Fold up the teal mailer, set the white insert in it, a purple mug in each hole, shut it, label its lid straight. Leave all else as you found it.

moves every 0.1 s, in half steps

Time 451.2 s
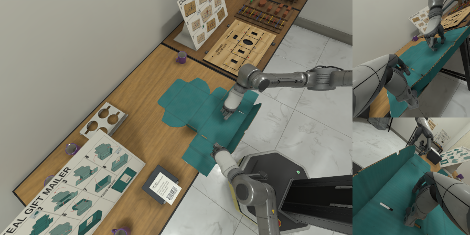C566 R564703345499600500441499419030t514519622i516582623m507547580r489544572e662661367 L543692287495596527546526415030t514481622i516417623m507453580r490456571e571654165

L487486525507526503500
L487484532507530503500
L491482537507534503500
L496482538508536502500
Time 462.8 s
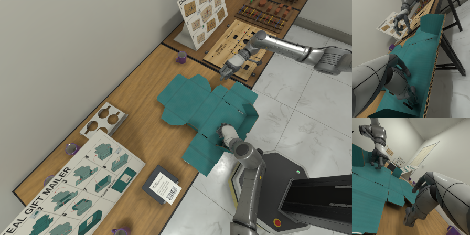C566 R558690390450579465441439447030t514519622i516583624m507547580r489544571e670650382 L551704313480597511514514402018t516472619i517424621m507453572r489455564e544646198

Lm500501504r500501503
Li499495502m500500504r500501503
L502514496503500505500r500500503
L502516496507500510500m500500502
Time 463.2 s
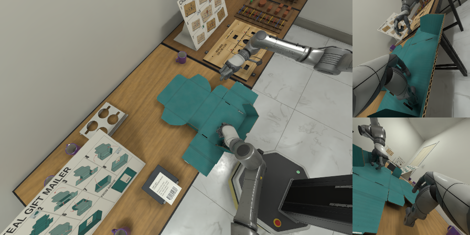C566 R558690390450579465441439447030t514519622i516583624m507547580r489544571e670650382 L551704313478597513513516402019t516473619i517422622m507453577r489456568e545647197

L501518494507498510500
L501520494507498510500m500500501r500500501e522520490
L501520494504500507500m500500501
Li499496502
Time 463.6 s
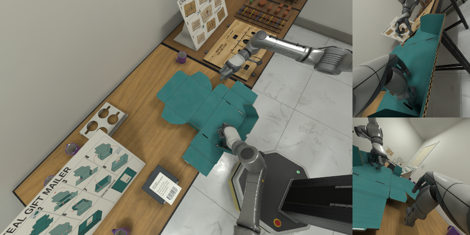C566 R558690390450579465441439447030t514519622i516583624m507547580r489544571e670650382 L552704313472595517512521403019t516473619i517422621m507453578r489456569e548650195

Lt498508503m500500501
hold
R499502498 Lr500500501
R498512497
R496524493499500498500
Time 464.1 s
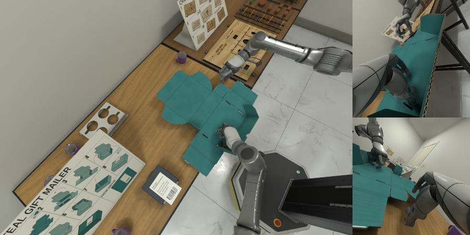C566 R558692390450579465441439447030t514519622i516583624m507547580r489544571e669650382 L552704313472595517512521403019t516473619i517422622m507453579r489456570e548650195

R489528486
R483524480499500498500
R480512473
R478502469
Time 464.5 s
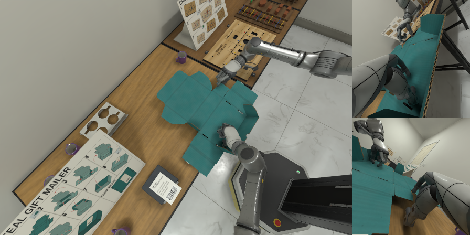C566 R554696385451579464440439447030t514519622i516583624m507547580r489544571e666652379 L552704313472595517512521403019t516473619i517422622m507453579r489456570e548650195

R479496471
R481496474
R490490480502500499500 L500516496
R501482490 L501514497
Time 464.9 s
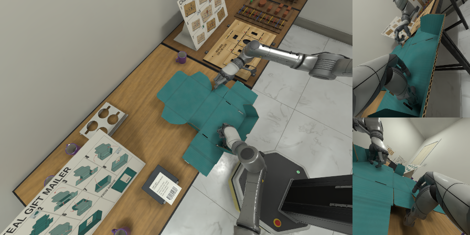C566 R551695380452580465440440447030t514519622i516583624m507547580r489544571e665653377 L552704313472595517512521403019t516473619i517422622m507453579r489456570e548650195

R505478497504498500500e513490516
R504478495507498496500e509486518
R501480494506496491500 L498514497494500494500
R497482492504496488500 L498512497490500488500
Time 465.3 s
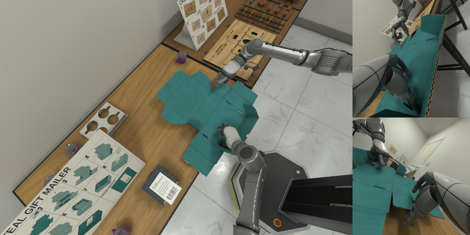C566 R552691380456584467439445443030t514518622i516583624m507547580r489544571e667651381 L552703313475596515513518403021t516475620i517422622m507453579r489456570e547649196

R491486489504496483500 L496512498485500481500
R486486485502494482500t500501500 L497512499483500478500
R481490481501494480500 L497512499480500477500
R477494479503494479500 L498512497481500479500
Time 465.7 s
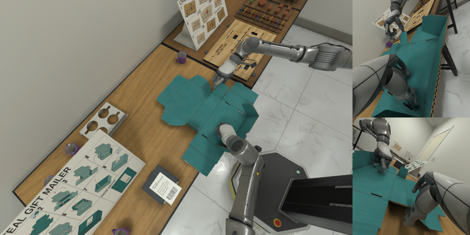C566 R549689376470589467434455440031t514518622i516583624m507547580r489544571e662646384 L552703313491600504515505401023t515477621i517422621m507453579r489456570e540642201

R476494475505494482500 L498512497484500482500
R478492469507494486500t500502500 L500512496487500484500
R477490465509492492500 L501512494492500491500
R478492462511492495500
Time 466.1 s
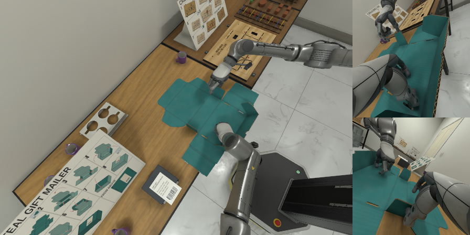C566 R544688370480594471434465434030t514518622i516583624m507547580r489544571e654643384 L551703313500600498515498401024t515478621i517422621m507453579r489456570e535637204

R478496459514494496500
R478502459514494496500
R478508462512494497500
R479516464512494497500
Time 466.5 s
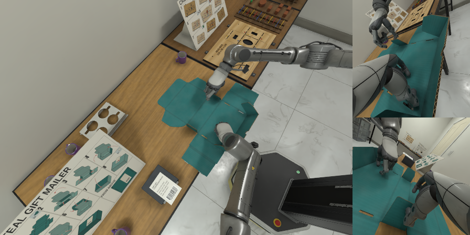C566 R540690362484597479436474428030t514519622i516583624m507547580r489544571e648642382 L551703313500600498515498401024t515478621i517421621m507453579r489456570e535637204

R481520467512494497500
R483522473513496499500t500502499
R488522477511496498500
R491518482509496499500
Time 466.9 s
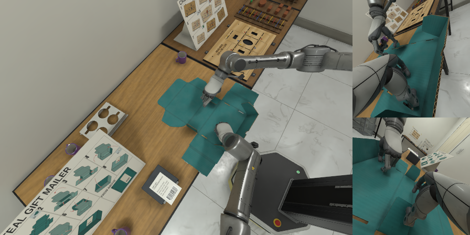C566 R536695357487598487438482423029t515520622i516583624m507547580r489544571e643642379 L551703313500600498515498401024t515478621i517421621m507453579r489456570e535637204

R494514487
R496510493
R498506497t500500501
hold
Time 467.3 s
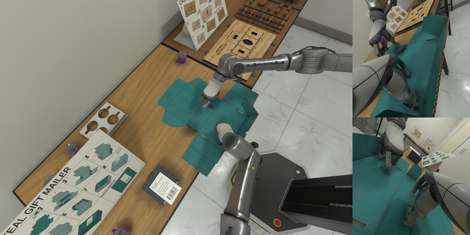C566 R535697355487598488439483423029t515520622i516583624m507547580r489544571e641643377 L551703313500600498515498401025t515478621i517421621m507453579r489456570e535637204

R502500499t500499501
Rt500499500
hold
Rt500499500
R503498501t500501500i500499500 L502510496
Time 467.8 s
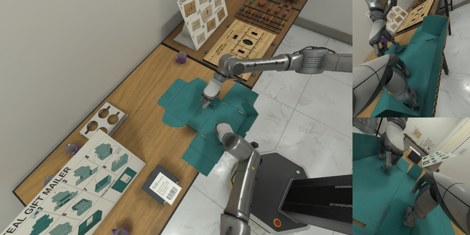C566 R535697355487598488439483423029t515519622i516583624m507547580r489544571e641643377 L551703313500600498515498401025t515478621i517421621m507453579r489456570e535637204

R506492506498502501500t501504500i501496500 L502490496t499503502i499495504m500500501
R509484513496502500500 L502470503498502501500t499505504i499492506
R515478519491502501500i500496500 L502466532500510504500t499507505i500492506m500500501r500501501
R519474521491504501500t500504500i500495500 L504474557503518508500e480476561
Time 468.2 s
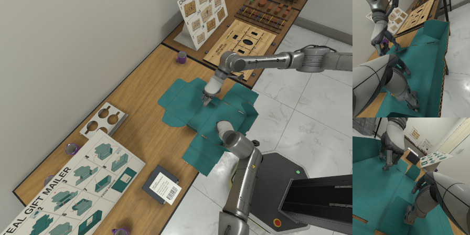C566 R537694358486598485438480424024t515523622i517578624m507547580r489544571e644642379 L551699315499600497512498401034t514484626i516413628m507453580r489456571e533634207

R524478530496502498500i501495500 L505488566503520508500
R527482535503500493500t501504500i501494500 L503498560503518508500t500503501
R528490532511496491500t501504500i501494500 L502512539502510506500t500501500
R526498529514494489500t501504500i501495500e496472519 L501522513502504503500
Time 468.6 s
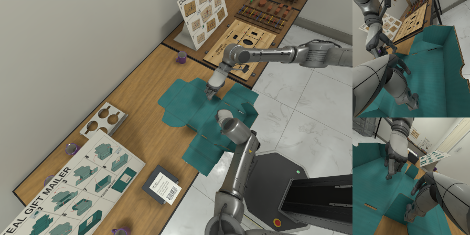C566 R542690365490599487437484424015t516528622i518571624m507547580r489544571e647640383 L551699328493600499500499400039t513488628i517411629m507453580r489457571e531632219

R524500525516494487500t501504500i501494500 L500526500t500499500
R522498524516494487500t501504500i500495500 L502524499
R520500520512496490500t501504500i500495500 L502518496
R515502519509498492500t501504500i500494500
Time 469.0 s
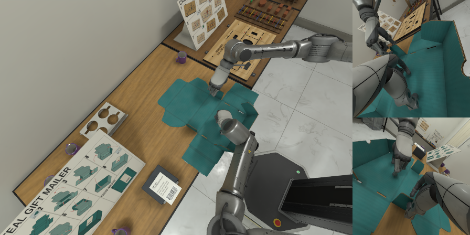C566 R547691371498600498439497420007t517533622i519565624m507547580r489544571e647635387 L551701328492600500499500400038t513487627i516412629m507453580r489457571e533634219

R508502512t501504500i501494499 Lt500500501
R502500503502498499500t501504500i501494499 Li500499501
Rt501504501i501495500
Rt501504500i500496500 L501518494
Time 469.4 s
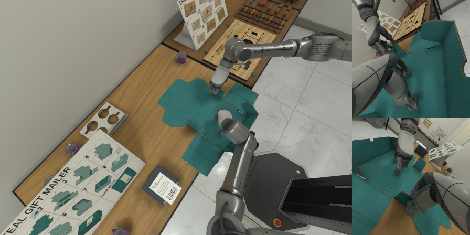C566 R548691373500600500440500420000t518538622i520558624m507547580r489544571e647634387 L551701329492600500499500400039t513488627i516413629m507453580r489457571e533634220

Rt501505500i500497500 Li500498502
Rt500501500i500499500 Lt500498502
Rt501508497i502492495m500500499r500500499
Rt501516493i503484490m500500496r500500497 Li499497501
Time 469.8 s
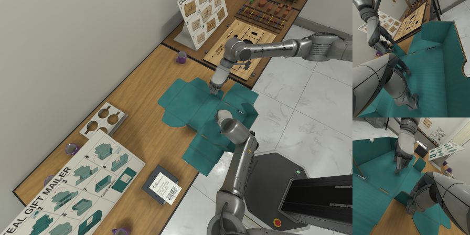C566 R548691373500600500440500420000t518541622i520556623m507547579r489544570e647634387 L551701329492600501499500400038t513488628i516413630m507453580r489457571e533634220

Rt502521490i504480486 Lt500497501i499496501
Rt502520491m500500497r500500497 Li500496501
Rt502521490i504480486m500500497r500500497
R500498500t502521491i504480487m500500497r500500497 Li500496501
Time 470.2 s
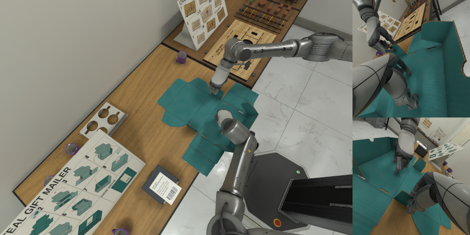C566 R548691372500600500440500420000t518542622i520555623m507547574r489544566e647634387 L551701328492600500499500400038t513487628i516412630m507453580r489457571e532634220

Rt502521491m500500497r500500497 Li500496501
Rt502521490m500500497r500501497 Li500495501
Rt502521490i504480486m500500497r500501497
R502498499t502521490m500500497r500501497
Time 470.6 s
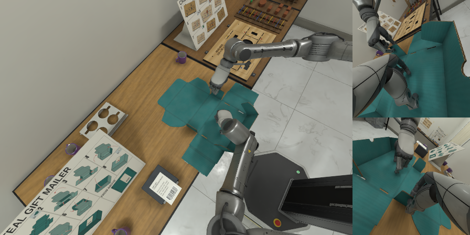C566 R548691372500600500440500420000t518542622i520555623m507547571r489545562e647634387 L551701328492600500499500400038t513487628i516412630m507453580r489457571e532634220

R510492493503500501500t502520490m500501497
R520488487504500502500t502520490r500501499
R527486480502500503500t502520490r499502499
R532488477502500503500t502520490 Li500494500
